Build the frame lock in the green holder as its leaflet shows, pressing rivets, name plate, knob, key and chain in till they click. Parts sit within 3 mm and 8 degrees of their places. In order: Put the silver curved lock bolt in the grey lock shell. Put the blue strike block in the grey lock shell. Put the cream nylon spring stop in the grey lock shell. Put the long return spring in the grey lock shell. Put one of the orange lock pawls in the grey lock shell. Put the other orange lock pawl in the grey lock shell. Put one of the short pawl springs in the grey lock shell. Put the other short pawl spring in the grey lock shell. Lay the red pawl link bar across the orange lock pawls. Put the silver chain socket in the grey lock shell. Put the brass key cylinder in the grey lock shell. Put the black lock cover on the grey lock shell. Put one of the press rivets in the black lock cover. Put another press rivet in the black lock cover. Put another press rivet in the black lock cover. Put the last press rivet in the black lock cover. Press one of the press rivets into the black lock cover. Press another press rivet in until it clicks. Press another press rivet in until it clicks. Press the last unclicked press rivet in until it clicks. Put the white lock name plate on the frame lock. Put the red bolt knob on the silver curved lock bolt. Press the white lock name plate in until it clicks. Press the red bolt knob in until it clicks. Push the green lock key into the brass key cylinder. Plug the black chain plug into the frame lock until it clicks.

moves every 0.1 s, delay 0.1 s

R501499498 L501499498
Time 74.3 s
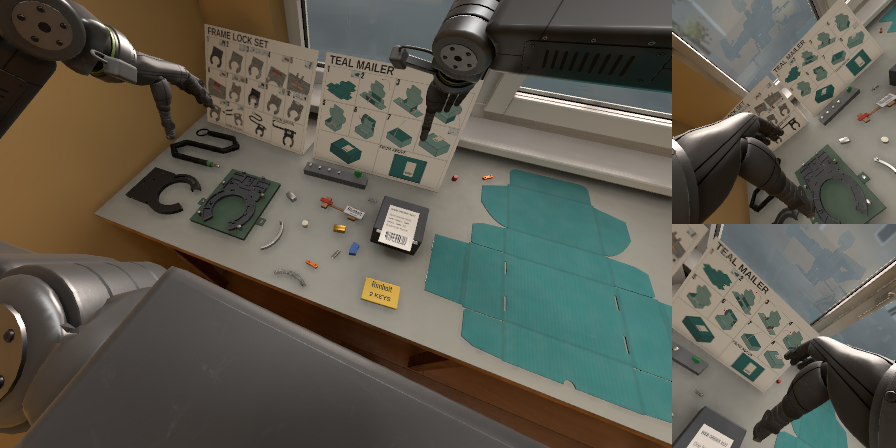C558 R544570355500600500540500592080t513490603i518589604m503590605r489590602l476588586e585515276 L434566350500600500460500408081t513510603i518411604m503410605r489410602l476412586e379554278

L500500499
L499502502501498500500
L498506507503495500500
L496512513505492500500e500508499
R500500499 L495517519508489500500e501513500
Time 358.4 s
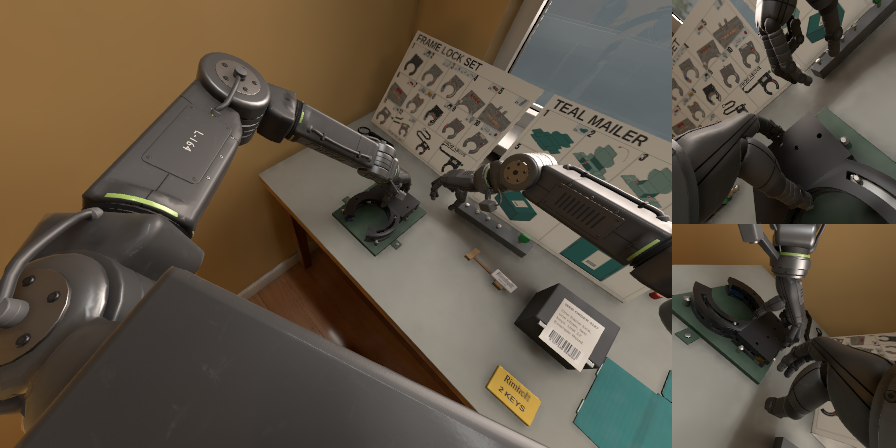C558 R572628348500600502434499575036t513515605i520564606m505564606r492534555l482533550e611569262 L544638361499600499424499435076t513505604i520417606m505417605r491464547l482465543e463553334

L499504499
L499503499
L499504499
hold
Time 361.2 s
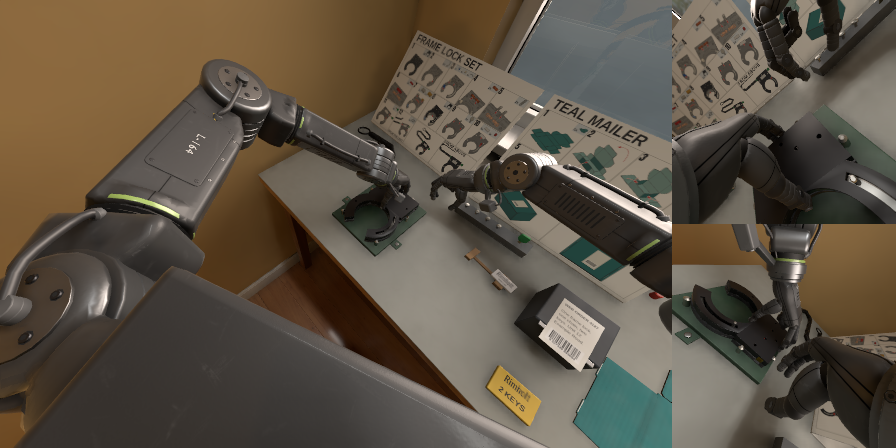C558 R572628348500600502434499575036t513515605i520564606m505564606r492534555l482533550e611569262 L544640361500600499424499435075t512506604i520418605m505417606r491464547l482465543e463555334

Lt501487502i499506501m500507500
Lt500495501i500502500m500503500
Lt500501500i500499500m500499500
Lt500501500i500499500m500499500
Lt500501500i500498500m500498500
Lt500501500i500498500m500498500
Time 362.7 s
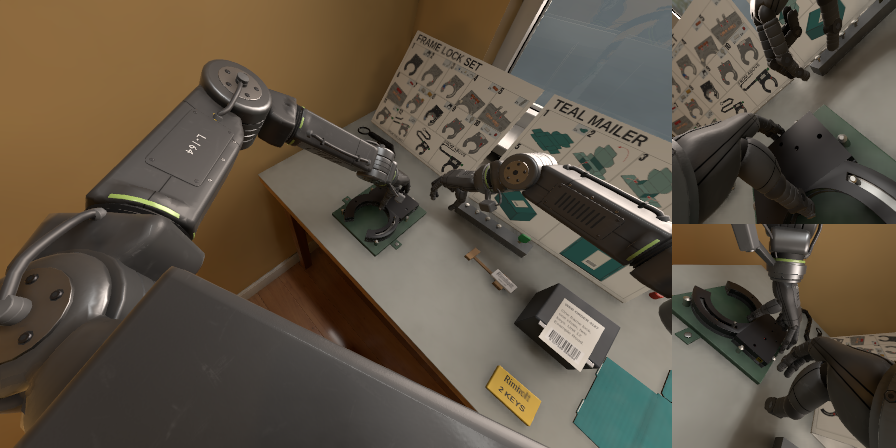C558 R572628348500600502434499575036t513515605i520564606m505564606r492534555l482533550e611569262 L544640361500600499424499435081t513511603i520411604m506411606r491466554l482467549e463555334

hold
Lm500499500
hold
hold
hold
Lr500501500
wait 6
L500497499
L500494499
L499488499
L498482500
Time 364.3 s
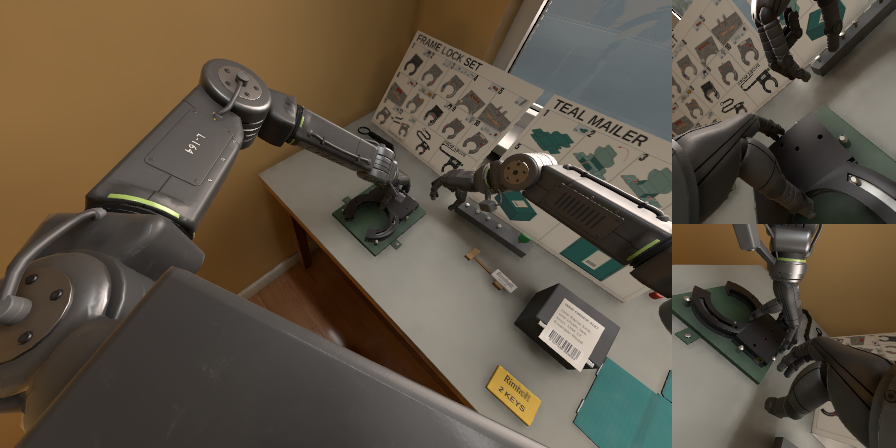C558 R572628348500600502434499575036t513515605i520564606m505564606r492534555l482533550e611569262 L544640361500600499424499435081t513511603i520411604m506410605r491467555l482467550e463555334

L495478504
L492478508
L490483509
L490488510e490499501
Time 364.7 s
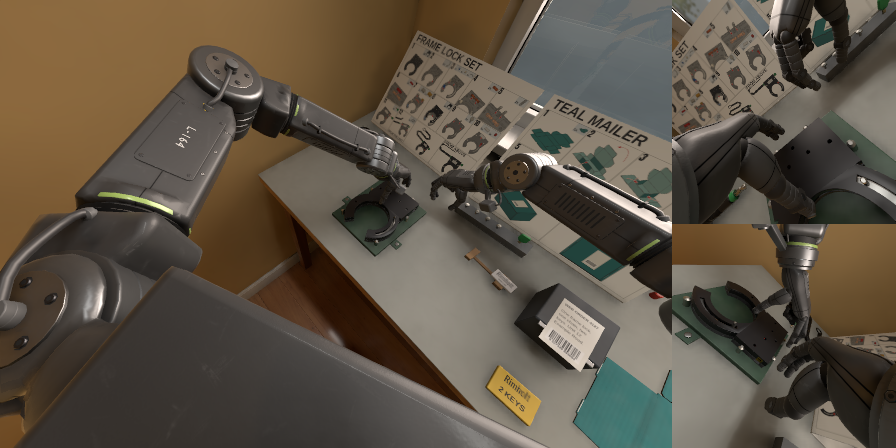C558 R572628348500600502434499575036t513515605i520564606m505564606r492534555l482533550e611569262 L543633362500600499424499435081t513511603i520411604m506410605r491467555l482467550e461550335

L493493507e493501500
Le496503500
L498499500
hold
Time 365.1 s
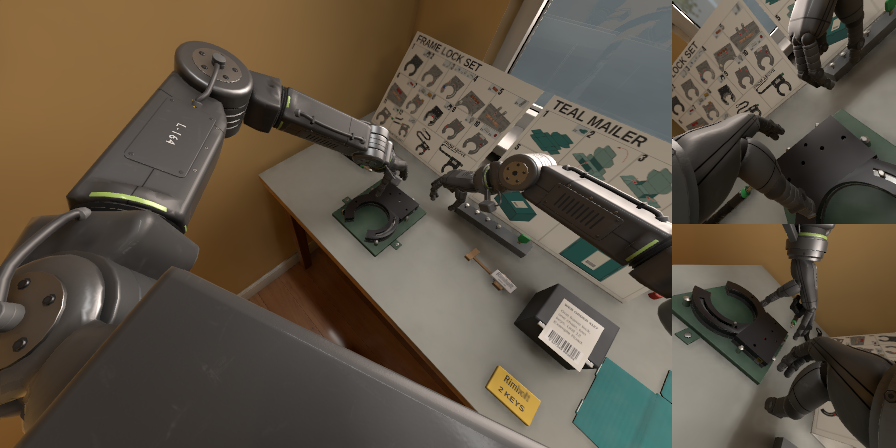C558 R572628348500600502434499575036t513515605i520564606m505564606r492534555l482533550e611570262 L540631365500600499424499435081t513511603i520411604m506410605r491467555l482467550e458550335

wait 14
Ri500501500
Rt500496501i499506501m500494498
Rt500487501i497515501m499481485
Rt500479500i495521499m500474468
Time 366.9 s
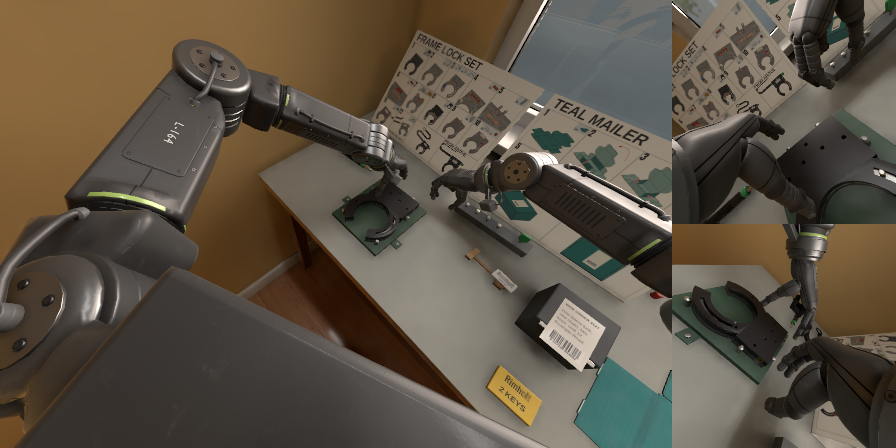C558 R572627348500600502434499575037t513514605i519565606m505563605r492534555l482533550e611569262 L540630365500600499424499435081t513511603i520411604m506410605r491467555l482467550e458549335

Rt500479498i495519497m500482466
Ri496511497m501492474
Rm501498489
Rm500498494
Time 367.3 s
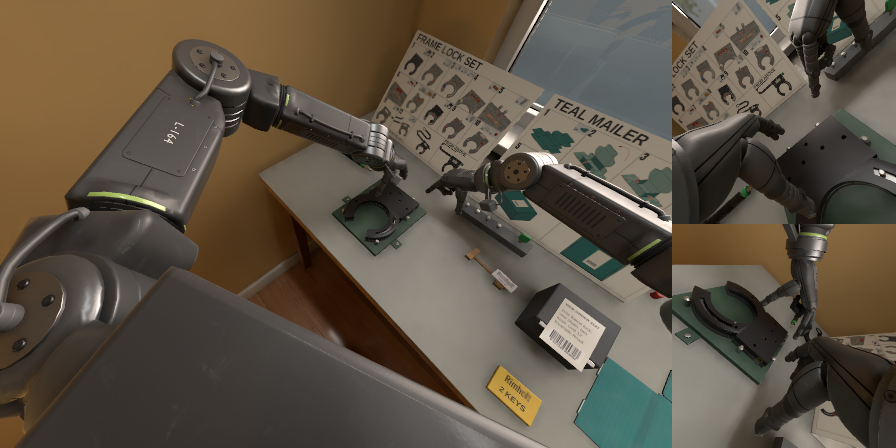C558 R572627348500600502434499575058t513492604i514588604m505538569r492534555l482533550e611569262 L540630365500600499424499435081t513511603i520411604m506410605r491467555l482467550e458549335

Rm500500496
Rm500500497
R500499499t500502501i500498501 L499499499
R507496501501499499500t500507501i499493501 L493496504500501500500
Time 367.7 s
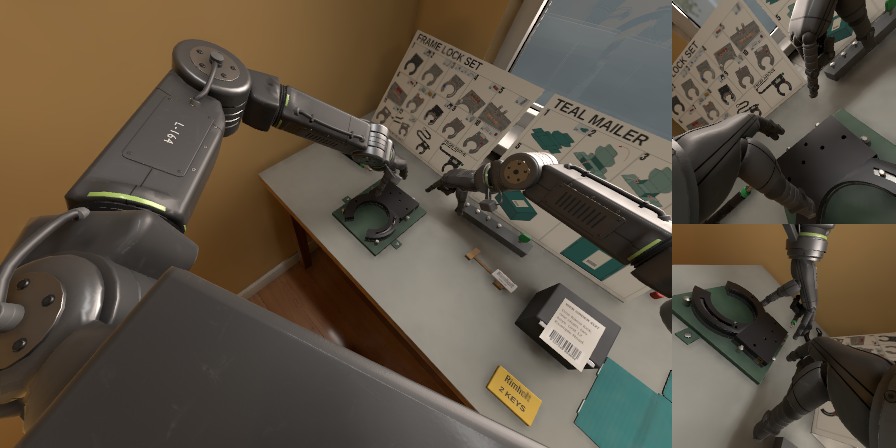C558 R572627348500600502434499575060t513490603i513589604m505537562r492534555l482533550e611569262 L540630365500600499424499435081t513511603i520411604m506410605r491467555l482467550e458549335

R516494505503499498500t500511501i499489501 L486492509501503500500
R528497509506500496500t500512501i500489501 L476487517501506500500e480496500
R538503512508500494500t500508500i500488500 L467484523501508500500e472496499
R543509513509500494500t500504499i500488500 L460481529500510500500e469496498
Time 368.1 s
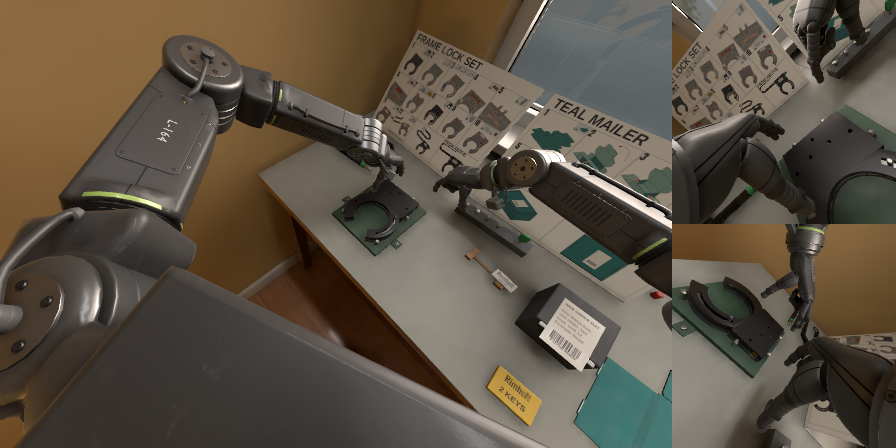C558 R576626350502600505433498574045t512499605i512578605m505536562r492534555l482533550e611569261 L536628368500600499422499437081t513511603i520411604m506410605r491467555l482467550e454548335

R543513513508499494500t500503498i500489500 L456480532500511500500
R538513512508500494500t500509499i500488500 L457480532500511500500
R532512510507500495500t500511500i500492500 L459483529501510500500
R524509507505500496500t500511500i500494500 L464490525501509500500
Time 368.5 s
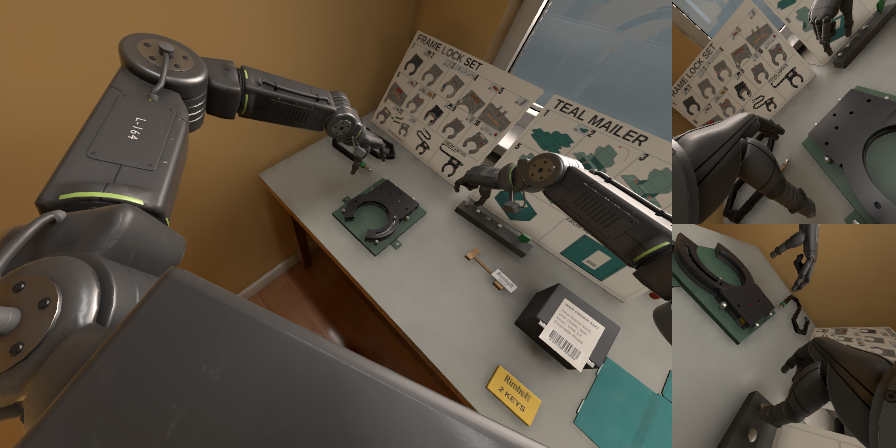C558 R591630355508599514432495574031t513507604i512564605m505536562r492534555l482533550e611572261 L523622378500600499416499447081t513511603i520411604m506410605r491467555l482467550e443547334

R516507505504500497500t500510500i500496500 L470496520501507500500
R509504502t500502500i500495499 L478501515500506500500
Ri500498500 L485503510500504500500
Rt500503500 L492503505
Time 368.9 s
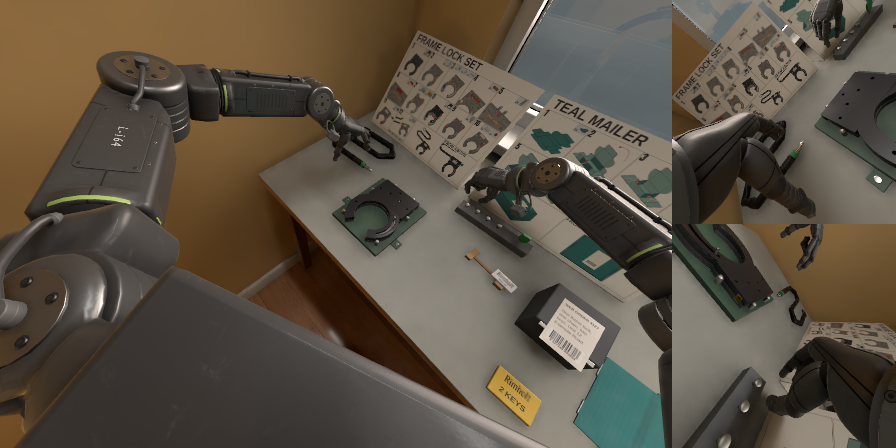C558 R598633357512597519432494573016t513518604i513557605m505536562r492534555l482533550e609575261 L512620386500600500411500454081t513511603i520411604m506410605r491467555l482467550e436551332

Rt501506499i501495499
Rt500502500i500501500
Rt500502500i500501500
hold
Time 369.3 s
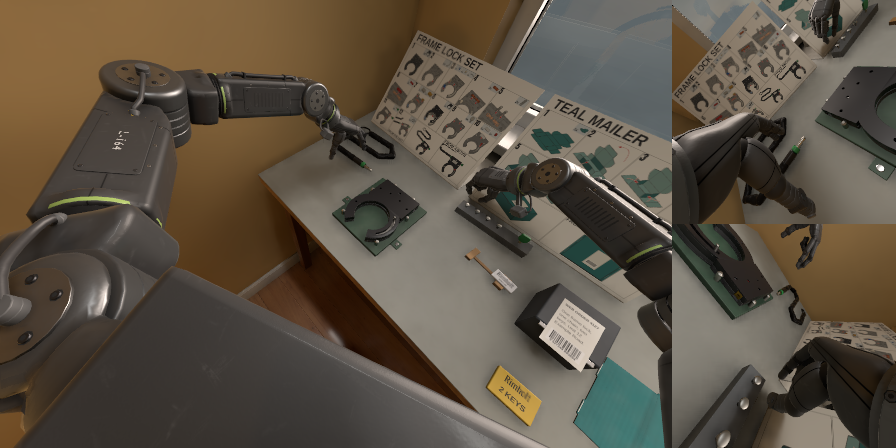C558 R598633358512597519432494573011t513521604i513554605m505536562r492534555l482533550e609575261 L510621388500600500410500456081t513511603i520411604m506410605r491467555l482467550e436553332

hold
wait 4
L501498498
hold
hold
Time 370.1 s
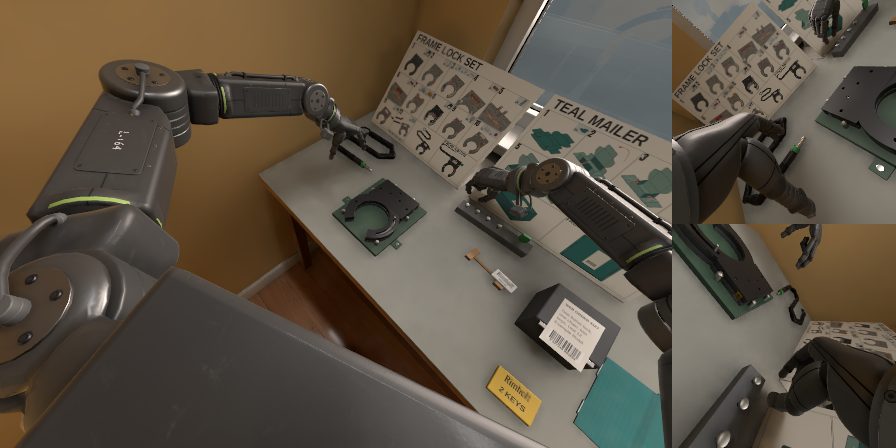C558 R598633358512597519432494573012t513522604i513557605m505536562r492534555l482533550e609575261 L510621388500600500410500456081t513511603i520411604m506410605r491467555l482467550e436553332

L500499499
hold
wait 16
R497502496
R493506493
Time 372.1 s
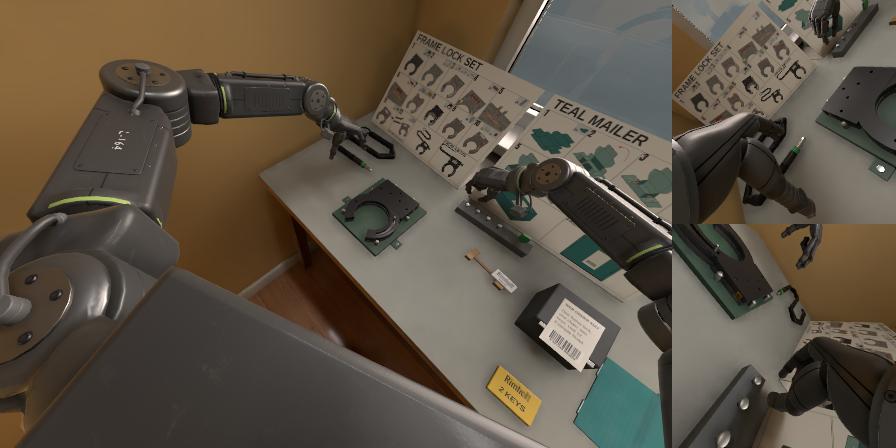C558 R598633358512597519432494573012t513522604i513557605m505536562r492534555l482533550e609575261 L511621388500600500410500456081t513511603i520411604m506410605r491467555l482467550e436553332

R491511491
R491514491
R493514493
R496511496
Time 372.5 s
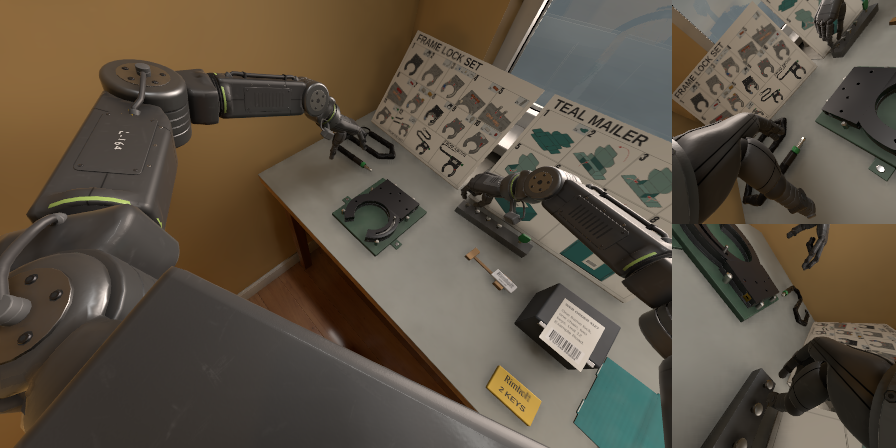C558 R595637355512597519432494573012t513522604i513557605m505536562r492534555l482533550e610576260 L511621388500600500410500456081t513511603i520411604m506410605r491467555l482467550e436553332

hold
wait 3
Rt500502500i500498500
Rt500504500i500496500
Rt500504500i500496500
